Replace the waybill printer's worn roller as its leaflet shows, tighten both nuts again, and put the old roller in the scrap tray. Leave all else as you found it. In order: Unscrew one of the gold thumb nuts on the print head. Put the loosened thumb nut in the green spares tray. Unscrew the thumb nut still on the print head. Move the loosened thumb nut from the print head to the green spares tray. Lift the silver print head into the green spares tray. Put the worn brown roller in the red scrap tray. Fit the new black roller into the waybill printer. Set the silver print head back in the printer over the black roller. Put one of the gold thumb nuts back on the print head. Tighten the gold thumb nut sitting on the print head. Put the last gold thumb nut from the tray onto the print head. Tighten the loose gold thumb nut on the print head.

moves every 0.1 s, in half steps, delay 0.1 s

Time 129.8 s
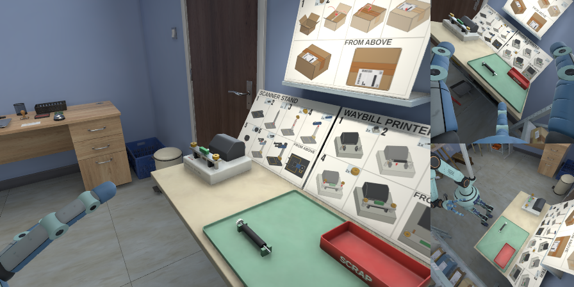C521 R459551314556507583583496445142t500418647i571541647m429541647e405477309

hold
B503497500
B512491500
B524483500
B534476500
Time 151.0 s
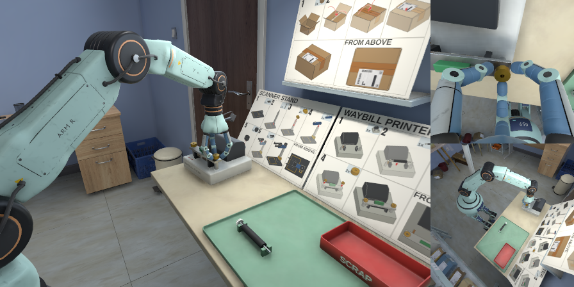C521 R495593463500600500521500402030t500477646i520512647m480511646e448504394

R500500500500564500500t500504500i496498500m502499500
R500500500t500504501i496497500m500499500
Rt500501500i498499499m502498499
R500500500500500500500t500504497i494497496m508495496
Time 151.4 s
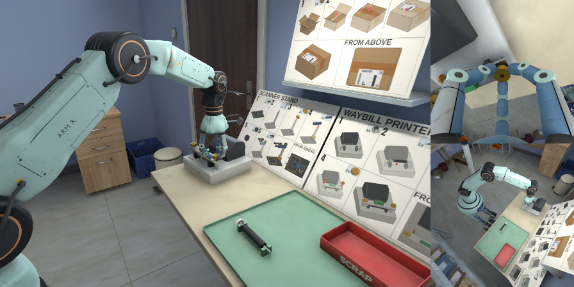C521 R495593463500600500462500407022t500481647i516509647m483511647e448504394

Rt500507496i490495494m512493494
R500500500500492500500m511493495
R500498500500454500500m510494495
R500498500500412500500i491495496
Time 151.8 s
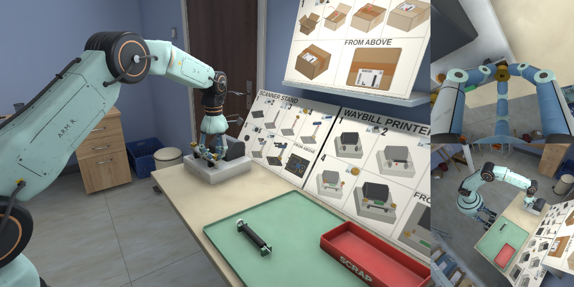C521 R495593463500600500469500405020t500482646i515509646m484509646e448504394

R500498500500392500500t500507497i491494496
R500498500500390500500t500508496i490493494m512494494
R500500500500390500500t500509496i488492494m514493493
R500500500499390502500
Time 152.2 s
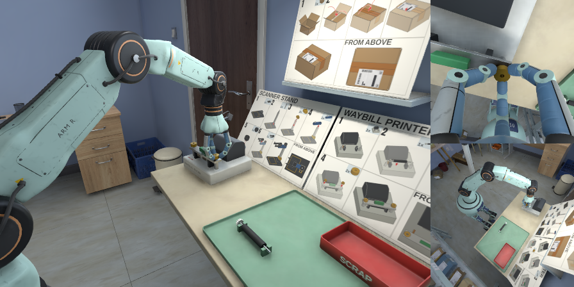C521 R495593463500600500546500411020t500482646i515509646m484509646e448504394

R500498500499390502500t500509496
R500498500501388503500
R500498500502390501500m514493493
R500498500500390500500
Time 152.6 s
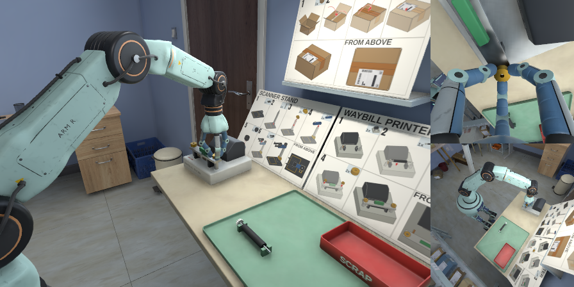C521 R495593463500600500597500475019t500482646i515509646m484509646e448504394

R500498500499390502500
R500500500499390502500
R500498500500388500500
R500498500500388500500
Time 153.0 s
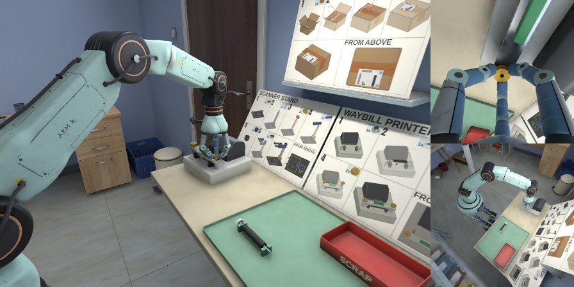C521 R495593463500600500589500545019t500482646i515509646m484509646e448504394

R500500500499388502500i488491493
R500498500499390502500
R500498500499390502500
R500498500500390500500
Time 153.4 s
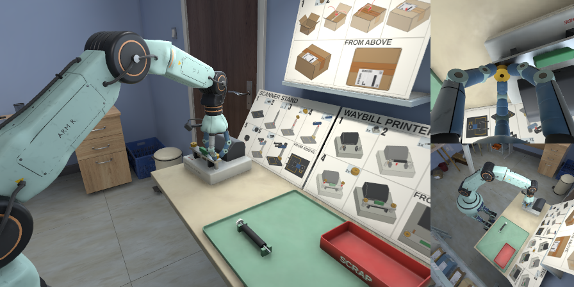C521 R495593463500600500526500597019t500482646i515509646m484509646e448504394

R500498500500388500500
R500498500500388500500
R500500500499390502500
R500498500499388502500
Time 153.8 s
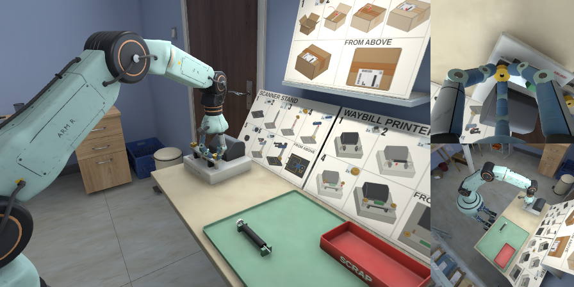C521 R495592463500600500437500578019t500482646i515508646m485509646e448504394

R500498500500392500500
R501498498500390500500
R501498498500390500500
R500500500500388500500t500508497i491494495m511495495
